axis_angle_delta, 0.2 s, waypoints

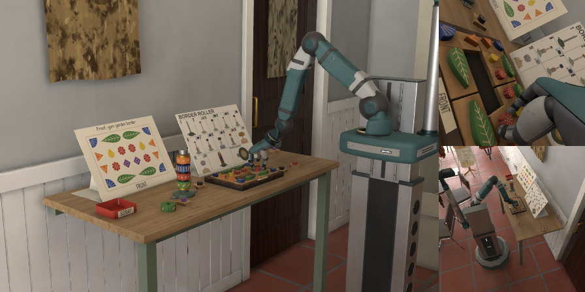R 153 -484 44, -17 -9 -98, 42 -91 1, 10, tips 15 29 124, 15 65 125, 7 44 69. Base. Camera 1977 936 674, -72 -65 -23, -67 74 0

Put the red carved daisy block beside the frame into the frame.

position: -0.2 0.2 -0.4; rotation: 0.65 -0.50 -0.58 0.2; gripper: 0.0; thumb: 0.1 0.5 -0.1; index: 0.1 -0.4 -0.1; middle: 0.0 0.0 0.0
